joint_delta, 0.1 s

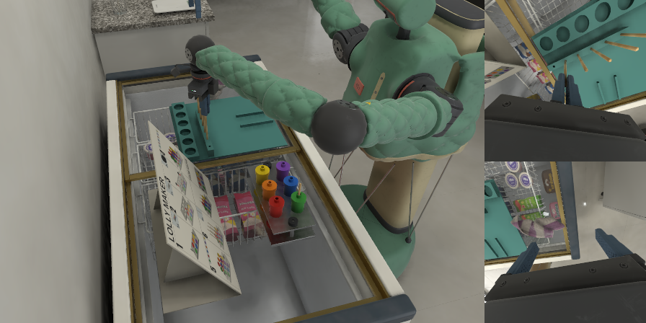R joints -11 117 24 104 119 -94 23, 632 -555 273, 0 0 -100, 0 -100 0, 110. L joints 113 25 -100 99 -69 87 -151, 734 -31 154, 0 0 -100, -68 -74 0, 5. Torso joints 474. Base. Camera 967 1026 906, -24 -70 -67, -95 32 0

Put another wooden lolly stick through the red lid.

L525515508501519518509495 B500500500
